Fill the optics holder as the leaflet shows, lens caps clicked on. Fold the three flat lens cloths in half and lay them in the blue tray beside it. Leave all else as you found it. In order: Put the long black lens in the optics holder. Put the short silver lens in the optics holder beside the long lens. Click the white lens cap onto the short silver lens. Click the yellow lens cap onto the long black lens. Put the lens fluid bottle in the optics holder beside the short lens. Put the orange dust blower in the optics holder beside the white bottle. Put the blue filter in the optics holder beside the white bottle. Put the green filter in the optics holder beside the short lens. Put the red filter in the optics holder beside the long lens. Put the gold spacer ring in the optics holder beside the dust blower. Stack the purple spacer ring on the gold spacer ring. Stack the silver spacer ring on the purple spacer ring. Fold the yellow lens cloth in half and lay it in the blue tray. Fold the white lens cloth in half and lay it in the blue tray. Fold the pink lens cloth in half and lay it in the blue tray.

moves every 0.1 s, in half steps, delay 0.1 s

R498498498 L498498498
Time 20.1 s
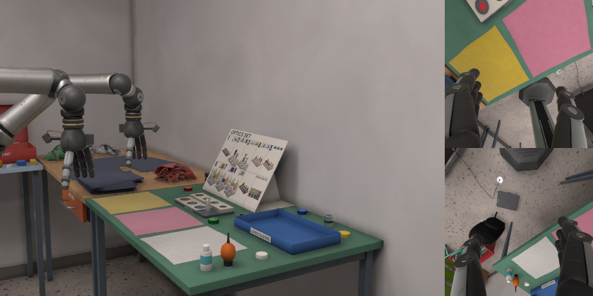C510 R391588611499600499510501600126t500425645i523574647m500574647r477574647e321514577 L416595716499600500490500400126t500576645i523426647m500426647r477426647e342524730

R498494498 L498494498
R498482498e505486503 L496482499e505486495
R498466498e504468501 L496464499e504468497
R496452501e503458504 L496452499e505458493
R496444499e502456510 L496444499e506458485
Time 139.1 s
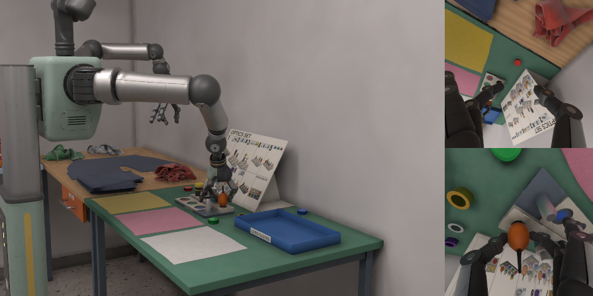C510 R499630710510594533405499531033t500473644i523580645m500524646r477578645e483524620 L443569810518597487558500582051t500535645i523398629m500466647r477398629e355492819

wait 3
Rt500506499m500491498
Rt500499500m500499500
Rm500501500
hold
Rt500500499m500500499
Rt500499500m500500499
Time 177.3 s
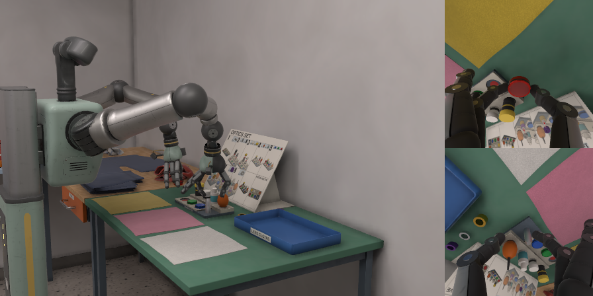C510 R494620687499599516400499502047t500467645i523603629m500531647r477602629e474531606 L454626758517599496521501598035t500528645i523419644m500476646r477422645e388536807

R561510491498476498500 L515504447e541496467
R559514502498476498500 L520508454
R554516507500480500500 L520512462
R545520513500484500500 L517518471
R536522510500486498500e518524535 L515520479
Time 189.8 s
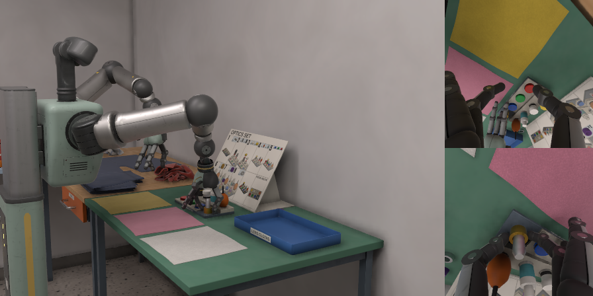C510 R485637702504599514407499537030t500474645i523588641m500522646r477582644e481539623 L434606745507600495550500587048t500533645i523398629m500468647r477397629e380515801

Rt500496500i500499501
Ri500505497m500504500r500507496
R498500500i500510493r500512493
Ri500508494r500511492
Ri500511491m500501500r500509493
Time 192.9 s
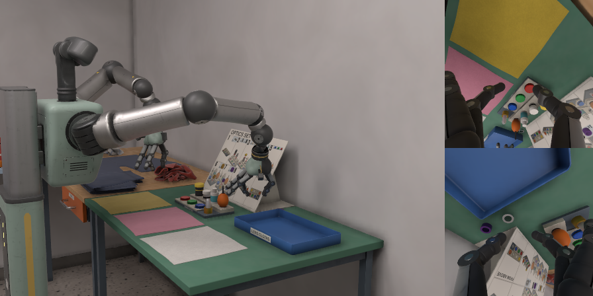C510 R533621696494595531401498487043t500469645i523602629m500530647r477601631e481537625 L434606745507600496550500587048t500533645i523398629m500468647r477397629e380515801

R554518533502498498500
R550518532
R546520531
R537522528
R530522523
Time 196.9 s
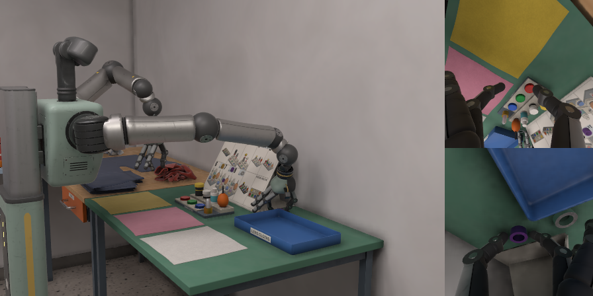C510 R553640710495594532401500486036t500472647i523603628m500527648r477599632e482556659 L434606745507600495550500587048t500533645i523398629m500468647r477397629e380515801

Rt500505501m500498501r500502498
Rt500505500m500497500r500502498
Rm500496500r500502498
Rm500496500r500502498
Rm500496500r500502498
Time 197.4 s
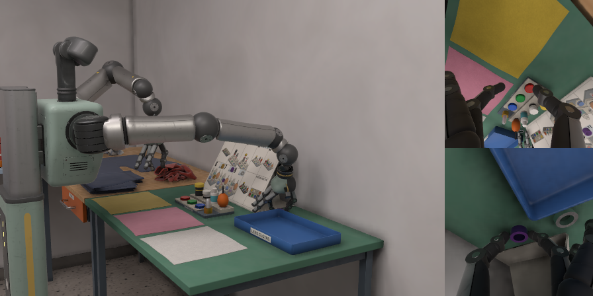C510 R553640710495594532401500486031t500474648i523603628m500522649r477597634e482556659 L434606745507600495550500587048t500533645i523398629m500468647r477397629e380515801

Rm500496499r500502498
R492502499m500495499r500502498
R492500499m500495499r500502498
R492498499r500502498
Rr500502498
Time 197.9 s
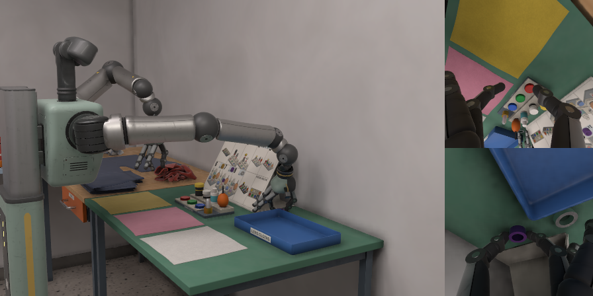C510 R553640710495594532401499486028t500474648i523603628m500520649r477593637e482556659 L434606745507600495550500587048t500533645i523398629m500468647r477397629e380515801

Rr500502498
Rr500502498
Rr500502498
R496498499m500496499r500502498
Rt500504500
Rr500502498
hold
R496498499
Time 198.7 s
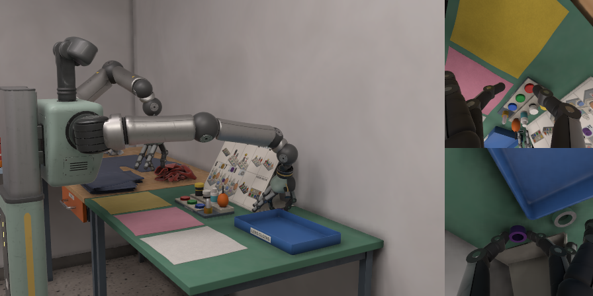C510 R553639710494594532401499485028t500475649i523603628m500520649r477590639e482556659 L434606745507600495550500587048t500533645i523398629m500468647r477397629e380515801

hold
R495494497
R490482492
R488470488r500502499
R485462484
R479462481t500504500r500502499
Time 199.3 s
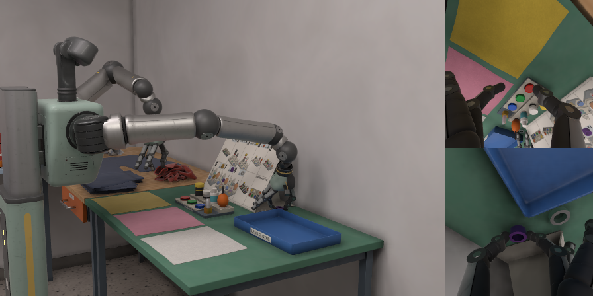C510 R552636709495594532401499486027t500475649i523603628m500520649r477588640e483550654 L434606745507600495550500587048t500533645i523398629m500468647r477397629e380515801

R472458478r500502499
R463458476t500505500r500502499
R453462472
R441464465500500500500
R432466461502500498500
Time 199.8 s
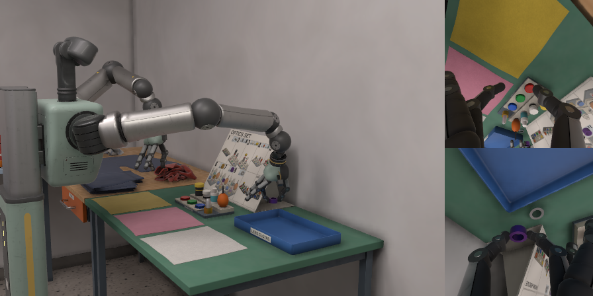C510 R543625702495595532401500486027t500476650i523603628m500521649r477591639e483540632 L434606745507600495550500587048t500533645i523398629m500468647r477397629e380515801

R426470460
R420474461502502500500
R419478465500508500500e476492417
R413484468500512500500e472496422
R414488474500516500500
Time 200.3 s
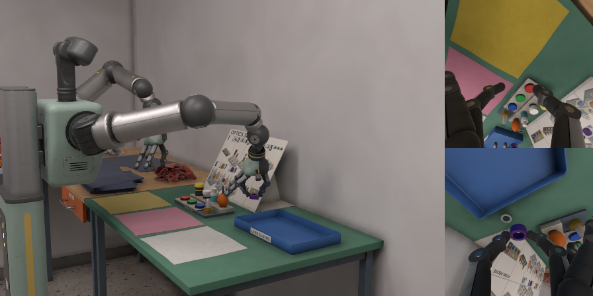C510 R523619691499594533400502491027t500476650i523603628m500521649r477591638e477538606 L434606745507600495550500587048t500533645i523398629m500468647r477397629e380515801

R414492482500520500500
R417494492500524502500
R421496503500526502500
R429498514500524502500
R435500525500522502500
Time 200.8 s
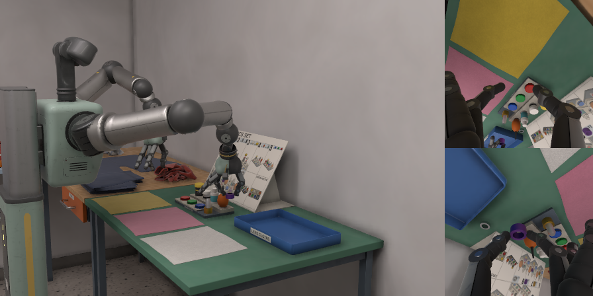C510 R501617688506594533401502512027t500476650i523603628m500521649r477591638e472541594 L434606745507600495550500587048t500533645i523398629m500468647r477397629e380515801

R442502530498522502500e510486521
R451502533498518500500
R457502534500514500500
R463506533500512502500
R472508527500510502500
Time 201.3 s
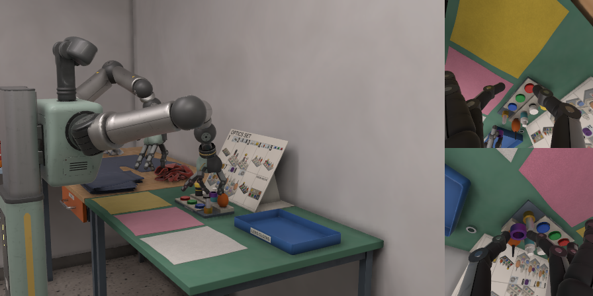C510 R488618696511594531404502529027t500476650i523603628m500521649r477591638e475538602 L434606745507600495550500587048t500533645i523398629m500468647r477397629e380515801

R479510522500506500500
R487508517502504500500
R490506510
R495502505
R496500503500500498500
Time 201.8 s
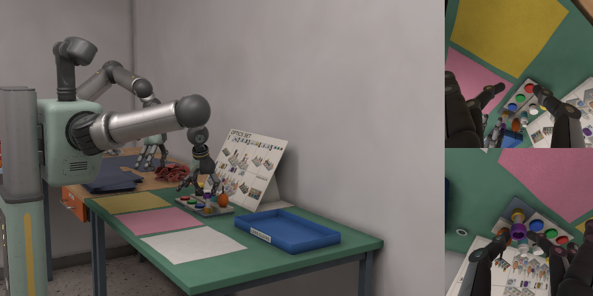C510 R484621701512594531406501534027t500476650i523603628m500521649r477591638e477538606 L434606745507600495550500586048t500533645i523398629m500468647r477397629e380515801

R498498500
hold
hold
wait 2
R500498502
hold
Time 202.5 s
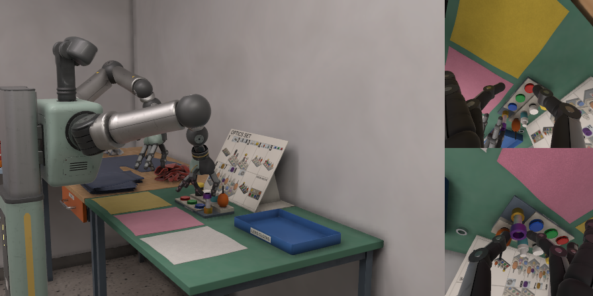C510 R484621701513594531406502534027t500476650i523603628m500521649r477591638e477538606 L434606745507600495550500587048t500533645i523398629m500468647r477397629e380515801

hold
hold
R498502500
R498506500
R498508500
R498508502
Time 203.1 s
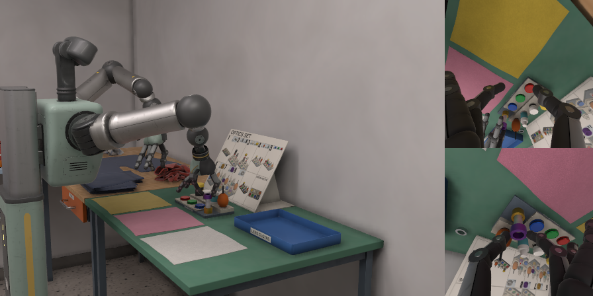C510 R485622701513594531406502534027t500476650i523603628m500521649r477591638e477538606 L434606745507600495550500587048t500533645i523398629m500468647r477397629e380515801

R498508500
R498510500
R498512500
R498514500
R498516500
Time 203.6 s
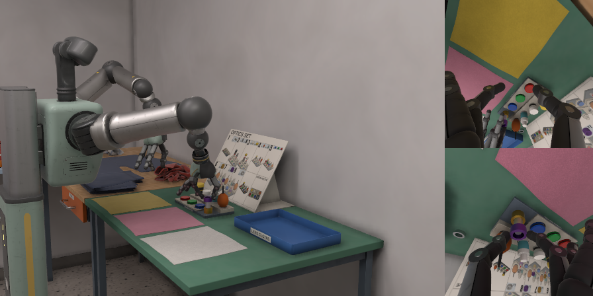C510 R485625702513594531406502534027t500476650i523603628m500521649r477591638e478540607 L434606745507600495550500587048t500533645i523398629m500468647r477397629e380515801

R498516500
R498514498e501498506
R498510498e501498506
R498506500
R498504500
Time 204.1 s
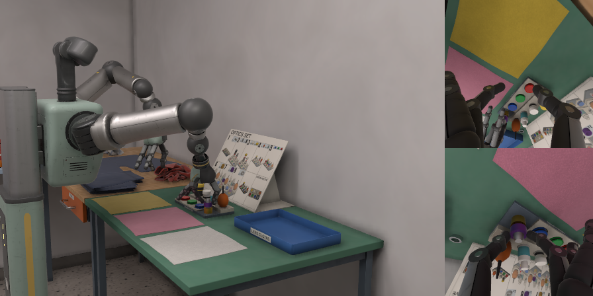C510 R485629701513594531406502534027t500476650i523603628m500521649r477591638e478541608 L434606745507600495550500587048t500533645i523398629m500468647r477397629e380515801

hold
hold
hold
R498500500t500502500m500497500r500501499
Rt500499500m500499500r500499500
Rm500501500r500500501
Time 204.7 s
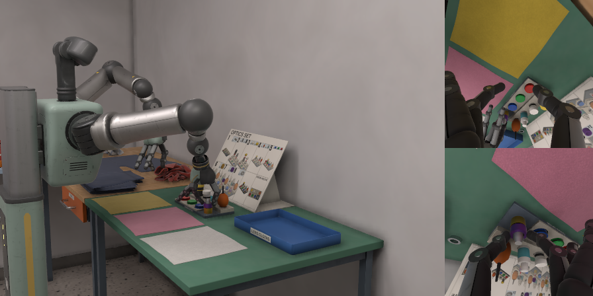C510 R485630701513594531406502534028t500476650i523603628m500521649r477591638e478541608 L434606745507600495550500587048t500533645i523398629m500468647r477397629e380515801

hold
Rt500499499m500501499
Rt500498499m500501499
Rt500496499m500504499r500502499
Rt500496498m500505499r500505497
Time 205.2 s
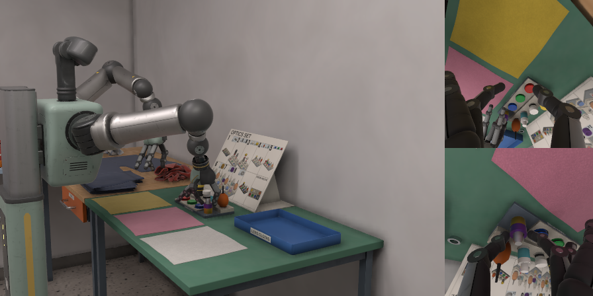C510 R485630702513594531406502534031t500474649i523603628m500523649r477589640e478541608 L434606745507600495550500587048t500533645i523398629m500468647r477397629e380515801

Rt500497497i500500501m500506499
Rt500496497m500507499r500505496
Rt500496498i500499501m500507499
Rm500503499r500510492
Rt500499499
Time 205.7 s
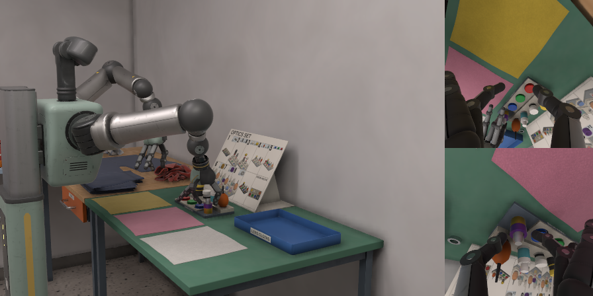C510 R485630702513594531406502534046t500468646i523603629m500532647r477593637e478541608 L434606745507600495550500587048t500533645i523398629m500468647r477397629e380515801

R498490500m500498500
R498476498
R500464498
R503462495498498500500
R514462489496494501500
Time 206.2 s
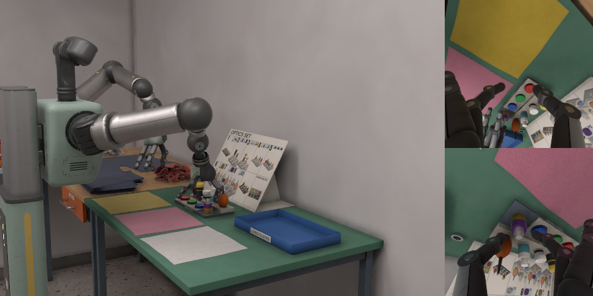C510 R485625701513594531406502534045t500468645i523602629m500530647r477601630e477539606 L434606745507600495550500587048t500533645i523398629m500468647r477397629e380515801

R525468481494488501500
R538474471492482499500
R550480463490478500500
R558484460488476500500
R559490464486474500500e500484514
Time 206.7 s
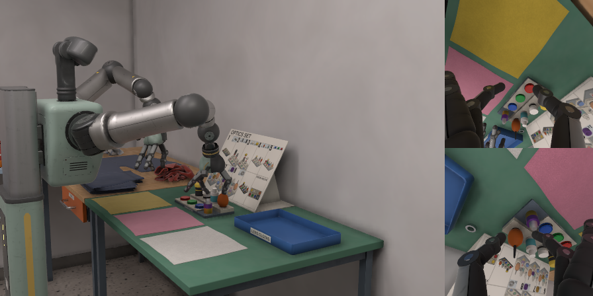C510 R495618694508596526402503519044t500468645i523602629m500530647r477602630e475537603 L434606745507600495550500587048t500533645i523398629m500468647r477397629e380515801

R558496474486472500500e505478530
R558498486486472500500e511482543
R554504497486472498500
R552510507486474498500
R553512513486474500500
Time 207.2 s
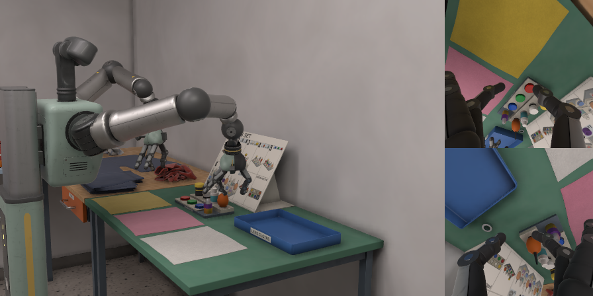C510 R512618689502599515400503492044t500468645i523602629m500530647r477602630e478532615 L434606745507600496550500587048t500533645i523398629m500468647r477397629e380515801

R549512516488474500500
R548516518489478498500
R546520520489482498500
R543524523494488499500
R539528524496492499500
